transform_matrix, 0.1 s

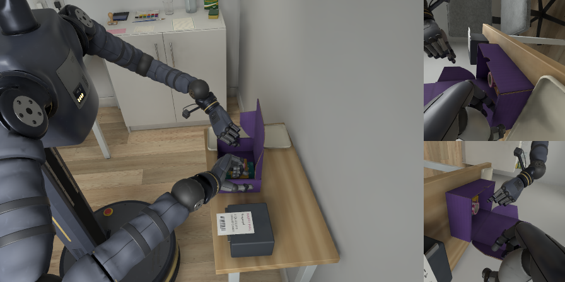R 543 -186 141, 86 7 -50, -8 100 0, 20, tips 15 23 124, 15 71 125, 6 44 74, -10 40 66, -21 39 60. L 555 61 57, 70 -6 -71, 8 100 0, 12, tips 15 -28 124, 15 -66 125, 6 -43 74, -10 -41 66, -22 -39 60. Base. Camera 432 -678 755, 3 73 -68, 100 -8 -4
right matrix: -0.499 -0.082 0.863 0.543 -0.040 0.997 0.072 -0.186 -0.866 0.001 -0.500 0.141; gripper: 0.020; thumb: 0.015 0.023 0.124; index: 0.015 0.071 0.125; middle: 0.006 0.044 0.074; ring: -0.010 0.040 0.066; little: -0.021 0.039 0.060
left matrix: -0.705 0.082 0.705 0.555 0.055 0.997 -0.061 0.061 -0.708 -0.004 -0.707 0.057; gripper: 0.012; thumb: 0.015 -0.028 0.124; index: 0.015 -0.066 0.125; middle: 0.006 -0.043 0.074; ring: -0.010 -0.041 0.066; little: -0.022 -0.039 0.060
base: 0.000 0.000 0.000

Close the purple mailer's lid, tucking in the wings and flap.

right little: -0.021 0.039 0.059
left matrix: -0.704 0.081 0.705 0.557 0.055 0.997 -0.060 0.062 -0.708 -0.004 -0.706 0.056; thumb: 0.015 -0.028 0.125; index: 0.015 -0.066 0.126; little: -0.021 -0.039 0.060
